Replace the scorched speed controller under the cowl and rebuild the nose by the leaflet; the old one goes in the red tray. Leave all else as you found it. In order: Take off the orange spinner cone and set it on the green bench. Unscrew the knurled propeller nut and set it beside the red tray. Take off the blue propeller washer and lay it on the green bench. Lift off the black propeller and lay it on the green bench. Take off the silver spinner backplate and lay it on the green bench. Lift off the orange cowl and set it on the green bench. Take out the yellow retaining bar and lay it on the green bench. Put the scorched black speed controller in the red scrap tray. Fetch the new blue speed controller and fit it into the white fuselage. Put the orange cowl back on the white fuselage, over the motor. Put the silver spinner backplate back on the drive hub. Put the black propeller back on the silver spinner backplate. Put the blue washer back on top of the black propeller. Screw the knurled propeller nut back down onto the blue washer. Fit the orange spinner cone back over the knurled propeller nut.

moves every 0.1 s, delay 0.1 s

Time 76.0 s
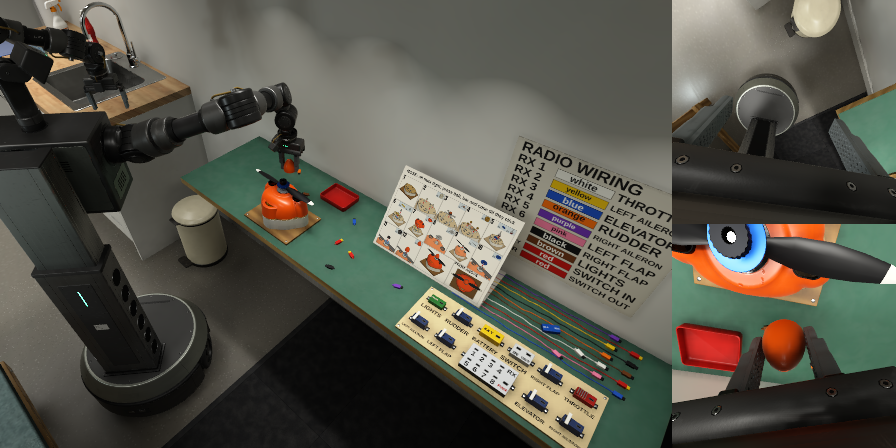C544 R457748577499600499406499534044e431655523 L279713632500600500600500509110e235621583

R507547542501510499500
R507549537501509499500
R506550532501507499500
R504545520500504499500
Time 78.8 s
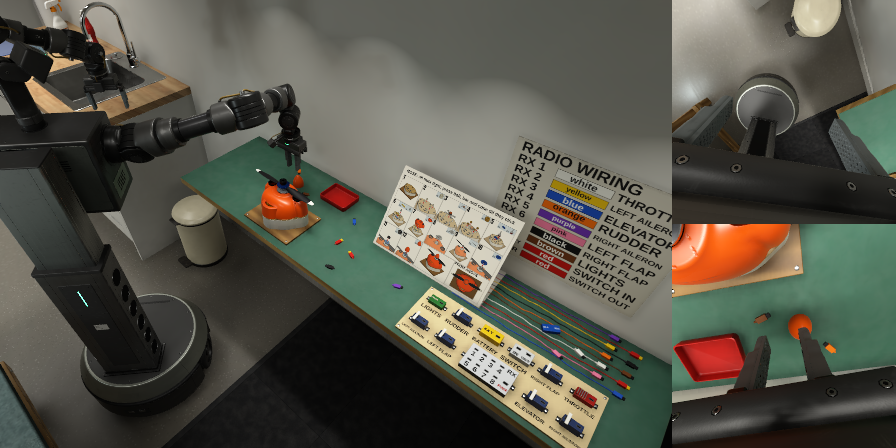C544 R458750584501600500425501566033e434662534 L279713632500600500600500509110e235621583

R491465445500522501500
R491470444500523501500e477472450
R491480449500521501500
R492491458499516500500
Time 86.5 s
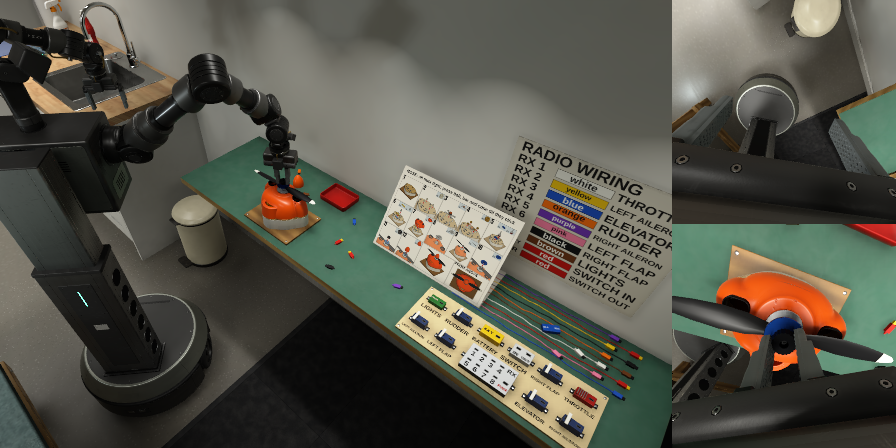C544 R452743551500600501600500491024e416631519 L279713632500600500600500509110e235621583

R502508500499442500500
R501508500499443500500
R501506500500448500500
R501504500500457501500
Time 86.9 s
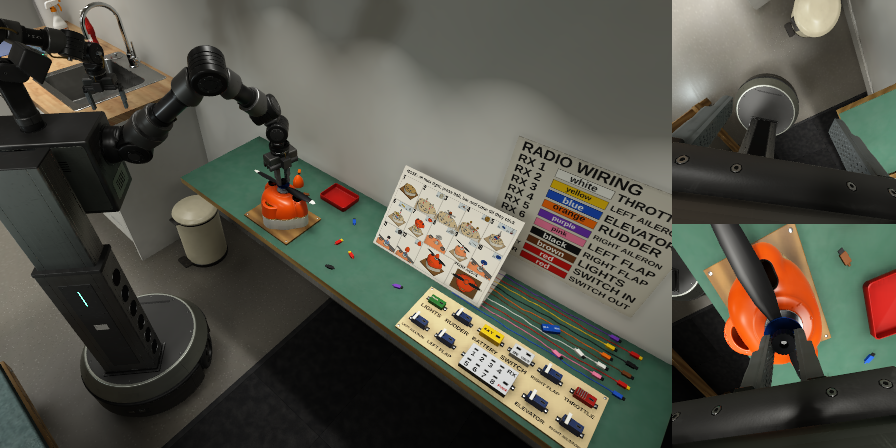C544 R452743551500600500574500567024e414628524 L279713632500600500600500509110e235621583

R501501500500473501500
R500499500500489500512
hold
hold
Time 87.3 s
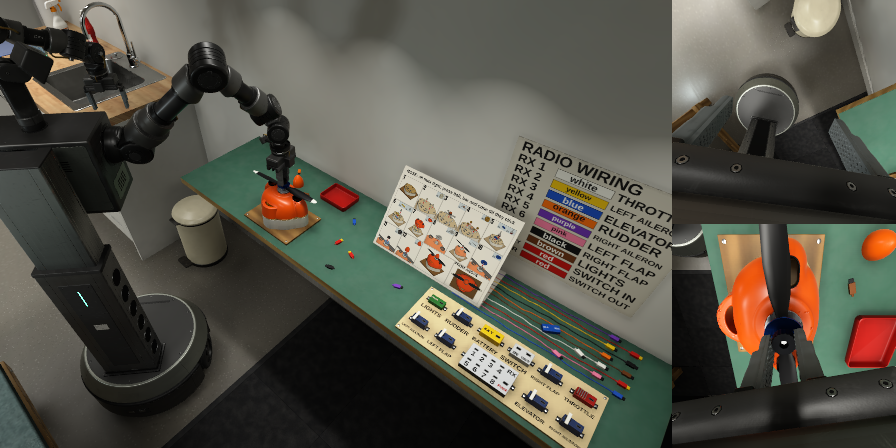C544 R453743551500600500549500587027e413626527 L280713632500600500600500509110e235621583

R499499499
R500499499500503500500
R500500500500518500500
R500500500500535500500
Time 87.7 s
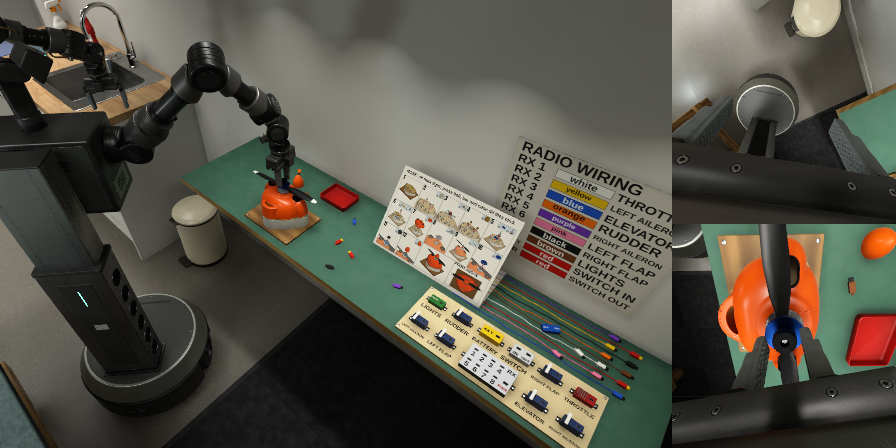C544 R452742551500600500553500585036e413626526 L279713632500600500600500509110e235621583

R500500500500549500500e505507486
R500500500500556500500
R499500500500558500500
R499500500500559500500
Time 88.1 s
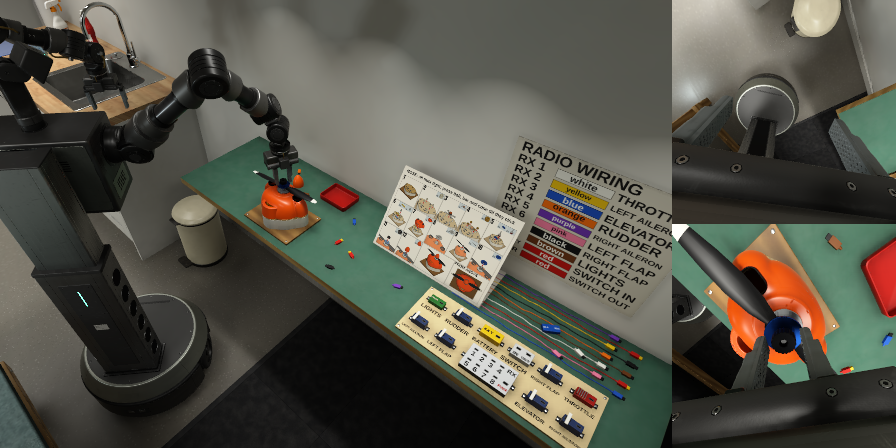C544 R452742551500600500596500529036e415629521 L279713632500600500600500509110e235621583

R500500500500559500500
R500500500500559500500
R500499500500559500500
R500499500499559500500
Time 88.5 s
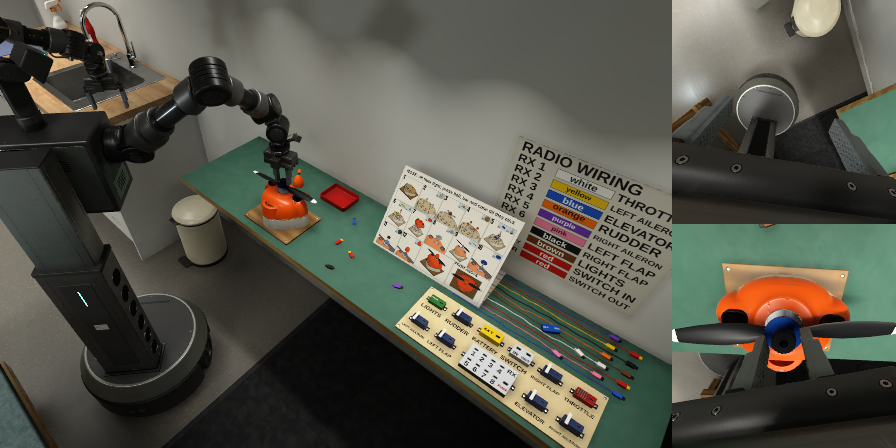C544 R452742551500600501578500438036e416632515 L279713632500600500600500509110e235621583

R500500500499559500500
R500500500500558500500
R500500500500559500500
R499499500500560500500
